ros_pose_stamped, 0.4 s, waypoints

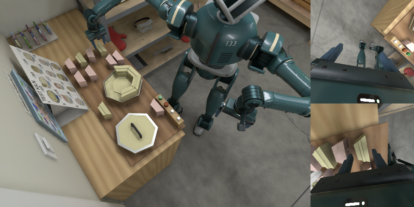R 189 -662 899, -1 0 -100, -91 40 1, 56. L 380 201 1075, 0 0 -100, 0 -100 0, 110. Base. Camera 831 69 1872, -41 -21 -89, -48 88 2
right_pose: {position: {x: 0.1891, y: -0.6620, z: 0.8987}, orientation: {x: 0.545, y: -0.838, z: -0.003, w: 0.001}}
right_gripper: {position: 0.0564}
left_pose: {position: {x: 0.3799, y: 0.2012, z: 1.0751}, orientation: {x: -1.000, y: 0.000, z: 0.000, w: 0.000}}
left_gripper: {position: 0.1100}
base: {forward: 0.0000, left: 0.0000, turn_left: 0.000}

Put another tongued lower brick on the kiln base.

right_pose: {position: {x: 0.1886, y: -0.6631, z: 0.8579}, orientation: {x: 0.546, y: -0.838, z: 0.002, w: -0.003}}
left_pose: {position: {x: 0.3800, y: 0.2012, z: 1.0749}, orientation: {x: -1.000, y: 0.000, z: 0.000, w: 0.000}}
base: {forward: -0.0002, left: 0.0002, turn_left: 0.000}
